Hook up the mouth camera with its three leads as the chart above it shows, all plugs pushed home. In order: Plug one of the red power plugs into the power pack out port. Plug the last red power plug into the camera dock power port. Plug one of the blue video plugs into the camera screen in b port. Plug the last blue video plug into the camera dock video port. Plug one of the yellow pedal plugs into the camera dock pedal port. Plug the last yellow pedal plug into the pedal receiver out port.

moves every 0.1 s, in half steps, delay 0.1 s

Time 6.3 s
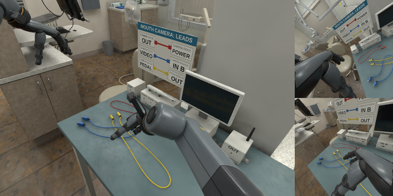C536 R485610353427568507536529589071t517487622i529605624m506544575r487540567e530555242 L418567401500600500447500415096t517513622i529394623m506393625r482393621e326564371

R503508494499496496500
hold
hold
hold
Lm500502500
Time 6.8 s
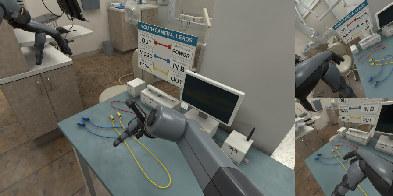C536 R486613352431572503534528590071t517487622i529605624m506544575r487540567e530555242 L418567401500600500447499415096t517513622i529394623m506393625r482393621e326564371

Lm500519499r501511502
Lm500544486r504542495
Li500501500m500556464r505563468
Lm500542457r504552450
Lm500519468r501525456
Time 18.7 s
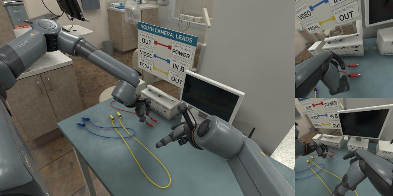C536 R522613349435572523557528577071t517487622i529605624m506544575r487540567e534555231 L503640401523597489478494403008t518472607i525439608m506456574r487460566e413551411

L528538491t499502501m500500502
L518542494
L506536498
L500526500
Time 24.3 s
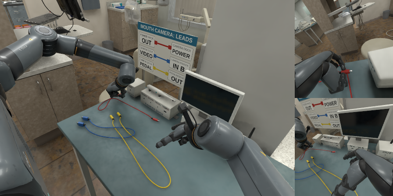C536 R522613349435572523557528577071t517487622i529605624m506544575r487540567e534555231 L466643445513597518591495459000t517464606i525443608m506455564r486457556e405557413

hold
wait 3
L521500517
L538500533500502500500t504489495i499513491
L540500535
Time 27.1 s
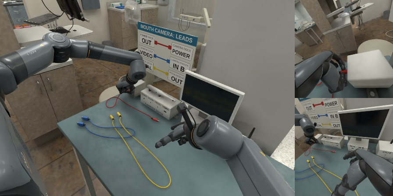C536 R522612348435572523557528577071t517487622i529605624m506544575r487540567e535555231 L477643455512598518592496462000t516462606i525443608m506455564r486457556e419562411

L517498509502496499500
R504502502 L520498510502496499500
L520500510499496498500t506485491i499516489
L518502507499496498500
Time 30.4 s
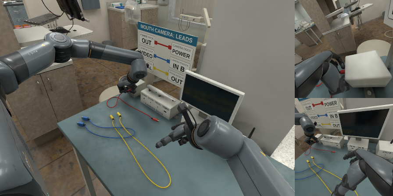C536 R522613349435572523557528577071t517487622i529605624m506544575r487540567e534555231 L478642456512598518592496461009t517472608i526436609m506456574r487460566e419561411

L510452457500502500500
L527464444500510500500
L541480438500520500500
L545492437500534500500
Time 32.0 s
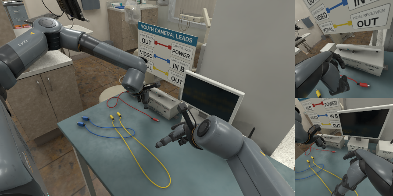C536 R522613349435572523557528577071t517487622i529605624m506544575r487540567e534555231 L505632415525597497507495400009t517472608i526436609m506456575r487460566e416550410

L514548482499510498500
L504534495
L500510500
L498500501500500500500
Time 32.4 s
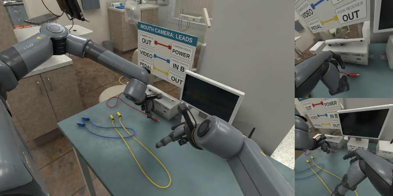C536 R522613349435572523557528577071t517487622i529605624m506544575r487540567e534555231 L510641408524597493493494400009t517472608i526436609m506456575r487460566e420554409

hold
L502502499
L513518497500502500500
L523534497499506498500
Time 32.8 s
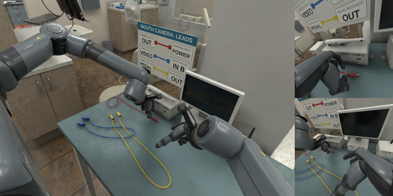C536 R522613349435572523557528577071t517487622i529605624m506544575r487540567e534555231 L510641408524597493493494400009t517472608i526436609m506456575r487460566e420554409

L518540497
L509536498
L502530499500500500500
L500520500
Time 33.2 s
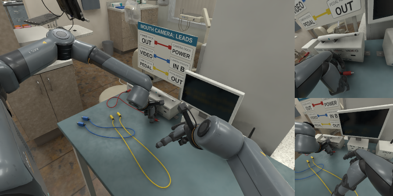C536 R522613349435572523557528577071t517487622i529605624m506544575r487540567e534555231 L513649407525597491490494401009t517472608i526436609m506456575r487460566e424559408

L498510501
L498504501
hold
Li500499501
Lt500498500i500502500
Lt500496500i500504500
hold
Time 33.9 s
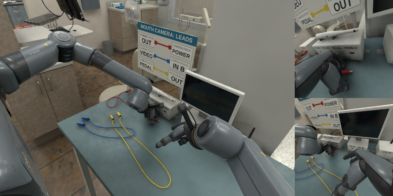C536 R522613348435572523557528577071t517487622i529605624m506544575r487540567e534555231 L513651407525597491490494401009t518472607i526436609m506456575r487460566e425560408

Li500504500
Lt500498501i500504501
Li500504501
Lt500498501i500504501
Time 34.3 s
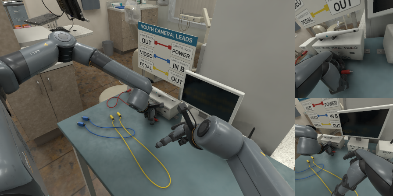C536 R522613348435572523557528577071t517487622i529605624m506544575r487540567e534555231 L513651407525597492490494401002t518468607i525441608m506456575r487460566e425560408

L500506500t500501500i500501500
Lt500496498i500505497m500500499r500500499
Lt501490495i499509494m500500497r500500497
L497504500t502486493i499513492
L497502500t502487494i499511493m500500497r500500497
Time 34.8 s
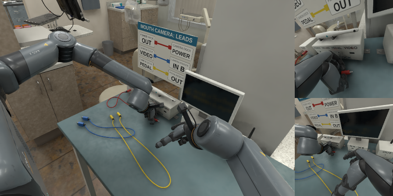C536 R522613348435572523557528577071t517487622i529605624m506544575r487540567e534555231 L514651407525597492490494401000t518467607i525444608m506456574r487460566e425560408

Lt502486494i499512493m500500497r500500497
Lm500500497
Lm500500497r500500497
L500500500m500500497
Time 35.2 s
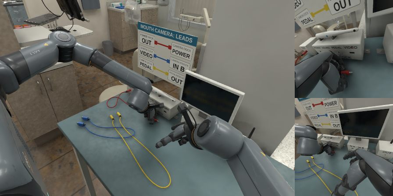C536 R522613349435572523557528577071t517487622i529605624m506544575r487540567e534555231 L513652407525597491490494401000t516465606i525445608m506456570r487459561e425560408

L500492500m500500497r500499497
L498480501t504488495i499512493m500500497
L497462502500498500500t504493497i500508496m500500497r500499498
L492448503500494500500t503495498i499505497r500499498
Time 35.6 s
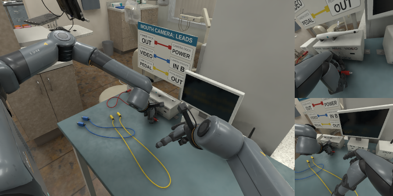C536 R522613349435572523557528577071t517487622i529605624m506544575r487540567e534555231 L513650407524597491490494401000t515465606i525445608m506456566r487459559e424559408

L483446508500484500500t503495498m500499498
L474454515498472501500i500506497r500499499
L466466521498458501500t503492497i500508496
L461476525498448501500t502490496i499509495
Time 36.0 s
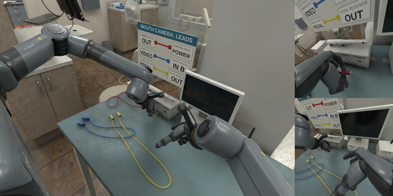C536 R522613349435572523557528577071t517487622i529605624m506544575r487540567e534555231 L511640409525597494499494400000t517466607i525445608m506456564r486458556e420554409

L460488523498446501500t503489495i499510494
L462494522498446501500t503487494i499512493
L465498520500446503500t504486493i499513492
L466500521500444503500
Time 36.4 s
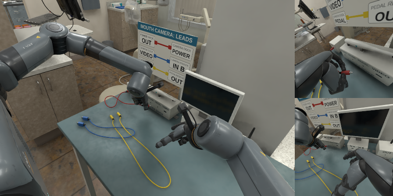C536 R522613349435572523557528577071t517487622i529605624m506544575r487540567e534555231 L501635415525597504541493409000t517465607i525445608m506455563r486457556e420553409

L464504523498446501500
L463506524498446501500
L461508525498446501500t504487493i499512492
L461514528498448501500
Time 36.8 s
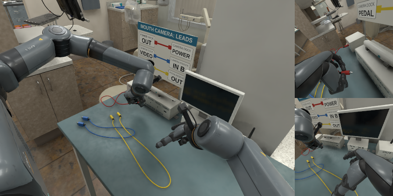C536 R522613349435572523557528577071t517487622i529605624m506544575r487540567e534555231 L493636420521597513575493434000t516465607i525445608m506455563r486457556e422556409

L479524529500456500500i499513492
L503532530500468500500t504488494i499511493
L519526531500482500500t504486493i499513492
L525514529500492500500
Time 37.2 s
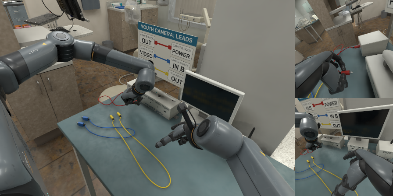C536 R522613349435572523557528577071t517487622i529605624m506544575r487540567e534555231 L488641427515597519592493462000t517465607i525445608m506455563r486457556e424561409

L518506517
hold
Lt504487493i499512492
Lt503492496i499508495
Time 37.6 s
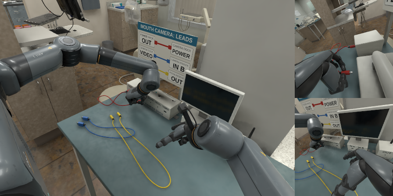C536 R522613349435572523557528577071t517487622i529605624m506544575r487540567e534555231 L492643431514597519594493466000t517465607i525445609m506455563r486457556e428564407

L501498502t503495498i500505497
L509500508503504500500
L517500515503506500500
L517500515503504500500
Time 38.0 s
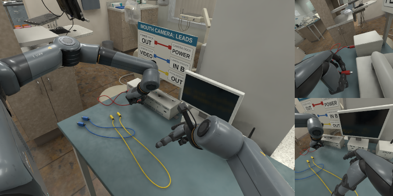C536 R522613349435572523557528577071t517487622i529605624m506544575r487540567e534555231 L493643432515597520593493464000t517466607i525445609m506455563r486457556e429564407

L514500512
L510500510
L508500507
L505500506t503493497i500507496
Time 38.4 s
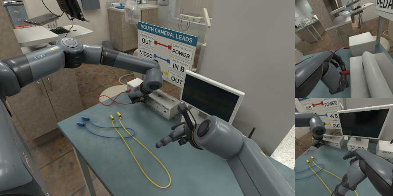C536 R522613349435572523557528577071t517487622i529605624m506544575r487540567e534555231 L496643434515597520593494463000t517466607i525445609m506455563r486457556e432564405

Lt503491496i499509495
Lt503489495i499510494
Lt504488494i499511493
Lt504486493i499513491
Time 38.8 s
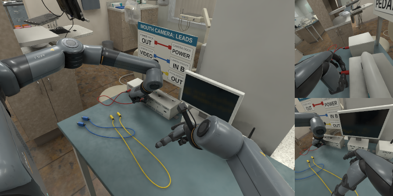C536 R522613348435572523557528577071t517487622i529605624m506544575r487540567e534555231 L496643435515597520593494463000t517465607i525445609m506455563r486457556e432565405

Lt506482490i499517488
Lt506481489i499518487
L504500505t506480489i499519487
hold
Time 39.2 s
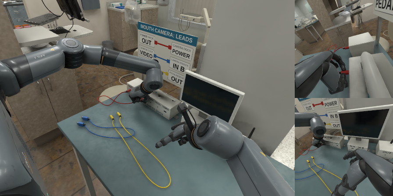C536 R522613348435572523557528577071t517487622i529605624m506544575r487540567e534555231 L496643435515597520592494462000t516465607i525445609m506455563r486457556e432565405

L504500505500498500500
L506500505500496500500
L509502505500496500500
L511504507500496500500
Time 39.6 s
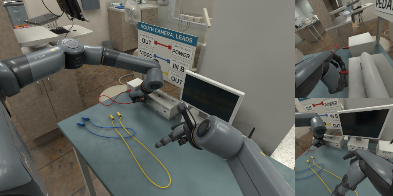C536 R522612348435572523557528577071t517487622i529605624m506544575r487540567e534555231 L497643435514597521593494464000t515464607i525445609m506455563r486457556e433565404

L513502507499494498500
L513500507499494498500
L515498509500496500500
L516496511500496500500
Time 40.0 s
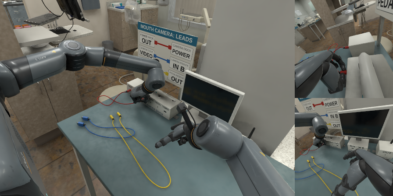C536 R522612348435572523557528577071t517487622i529605624m506544575r487540567e535555231 L497643435514597521594494468000t514463606i525445609m506455563r486457556e435566403

R504502502 L517498509502496499500
L519500511502496499500t507483490
L516504508500496500500
L516504508500496500500
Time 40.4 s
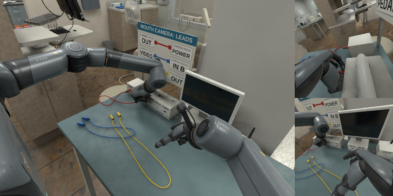C536 R522612348435572523557528577071t517487622i529605624m506544575r487540567e535555231 L499643436512597522596494471000t513462606i525444609m506455563r486457556e437567402

L518504507500496500500
L518502507
R507504502 L516502508499504498500
L512502509499510498500
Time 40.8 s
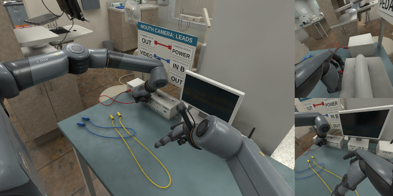C536 R521612348435572523557527577071t517487622i529605624m506544575r487540567e535555231 L499643437512597522596494474000t512461606i525444609m506455563r486457556e439568400

L509502505500512500500
L505502504
L503502500500506500500
R502502503 L499502498500506500500
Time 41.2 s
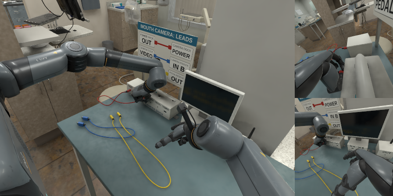C536 R522612348435572523557528577071t517487622i529605624m506544575r487540567e534555231 L499643437514597521595493469000t511461606i525444609m506455563r486457556e437567402

L498502497
hold
R500500500 L500502497498502501500
hold
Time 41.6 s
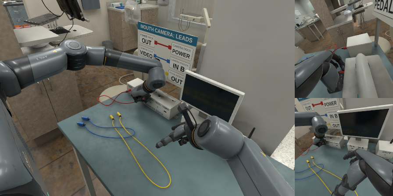C536 R522613348435572523557528577071t517487622i529605624m506544575r487540567e534555231 L499643437515597521594493466000t512462606i525445609m506455563r486457556e435566403

R497500502t500502500i500496501 Lt507486492i499517489
R477504516t500507502i499488502 Lt503494497i500508496
R450508531t500512502i499484501 L500502500t500501500i500500501
R427512546t500514501i499486500 Li500499500
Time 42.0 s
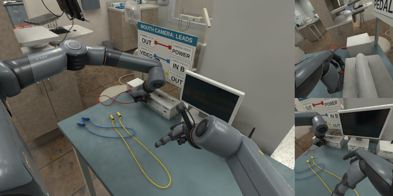C536 R520613350435572523557528577067t517489622i528600625m506544575r487540567e535555232 L499643437514597521594494466000t512462606i525445609m506455563r486457556e435566403

R416516555i499489500 L502502499t500501500i500498500
R408516558t500505499i499488500e519492584 L499492496t500502499i500498499
R407516559t500504499i499488500e515486595 L492478493t501504500i501495500m500500501
R407516559t500509500i499488500e510486601 L478462492t503508501i501492499m500501505r500501505
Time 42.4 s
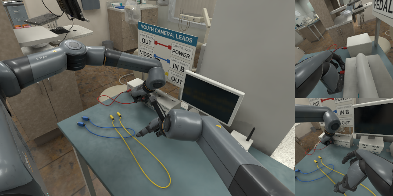C536 R505616360434572522557528577045t517503624i527585625m506544575r487540567e540555247 L499642436514597521594494466000t512464606i525442610m506455563r486457556e435565403

R406516558t500511500i499488500 L459452493t504506502m500502507r500503506
R406514558502502499500t499510500i499493500 L432452504i500497500m500502508r500502507
R406516558t500508500i500494500 L409458517500502500500t502501500m500500506r500501505
R405516561t500508500 L396464525500504503500m500499504r500500504
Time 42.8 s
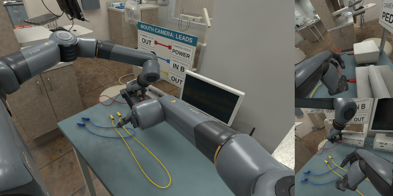C536 R482620374435572522557528577026t517513624i525568625m506544575r487540567e540553270 L490633435515597521594493465008t516471608i526435609m506457570r487460562e424558408

R405516561500502500500t500510500 L391466526500506503500t501501500m500499503r500500503
R407514559t500501499i500497499 L391466526501508502500
R408514558t500508498i499490497m500500498r500500498e453516597 L393466525500508503500
R409520555t500504500i500499500m500500499r500500499e445518593 L391466526500508503500
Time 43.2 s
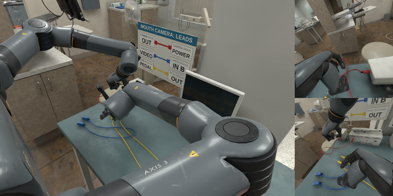C536 R461624387435572522557528577016t517522624i525565625m506544575r487540567e534556293 L467625441515597521592494461009t517472607i526435609m506456575r487460566e401550413

R415526553i500503501e442522582 L392468528501508502500
R441536538t500500501i500505502m500500501r500500501 L396470525500506503500
R471546518t500502500 L399470523500506503500
R492536506 L415472518
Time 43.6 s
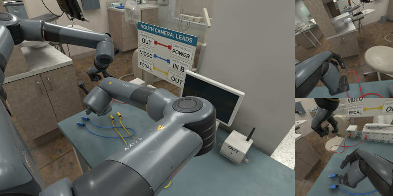C536 R443630398435573522557528577012t517526624i525564625m506544574r487540566e522561311 L443618447516597520589495455010t517472608i526435609m506456575r487460567e376546409

L435476515
L462486509
hold
L498500501
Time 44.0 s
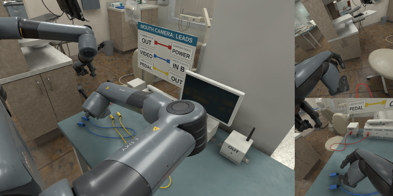C536 R441635399435572523558528577010t517527624i525565625m506544575r487540567e521564313 L429613450516597520589495454010t517472608i526435609m506456575r487460567e362545402

hold
R500500500
R481512512
R460526526500498500500 L500500500
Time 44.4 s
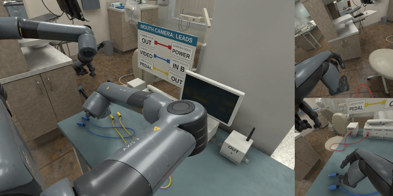C536 R442635399435572523558528577010t517528624i525565625m506544575r487540567e521564313 L428613450515597520589495454010t517472608i526435609m506456575r487460567e362545402

R460536526
R473542518500498500500
R486538508
R497528500
